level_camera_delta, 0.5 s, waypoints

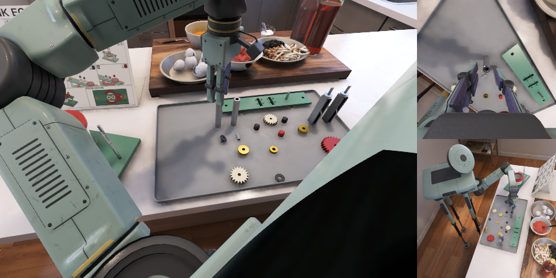R 30 289 396, 0 100 0, 52 0 85, 36. Base. Head -40 50. Camera 422, 0 77 64, 100 0 0

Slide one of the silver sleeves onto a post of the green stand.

R499566501500499500500 B500500500
